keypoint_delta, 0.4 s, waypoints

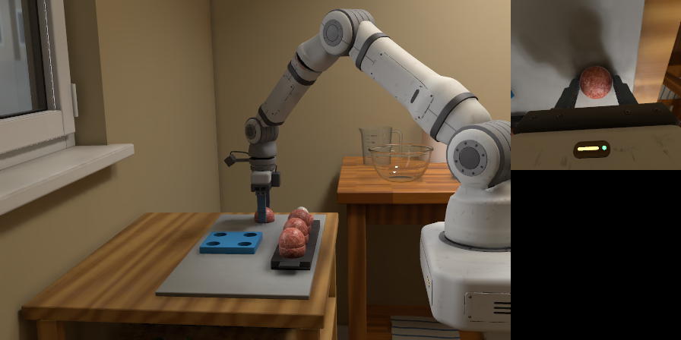R 6 413 1608, -1 100 1, 16 -1 99, 57. Base. Camera 440, -1 18 98, 100 4 0

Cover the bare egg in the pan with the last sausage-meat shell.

R500496501503499504499500491 B500500500
